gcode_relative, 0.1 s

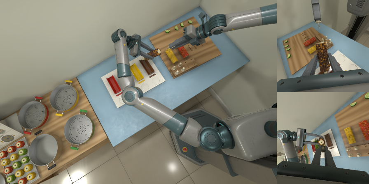R 617 223 286, 23 64 -73, -24 -69 -68, 14. L 659 338 183, -24 -66 -71, -94 33 1, 45. Base. Camera 187 499 1086, 26 -1 -96, -27 -96 -7

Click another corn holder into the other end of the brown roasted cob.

T1 G91 G1 X1.2 Y3.2 Z-3.2 A0.0 B0.0 C0.0 S0.0
T2 G91 G1 X0.3 Y0.4 Z-0.2 A0.0 B0.0 C0.0 S33.2
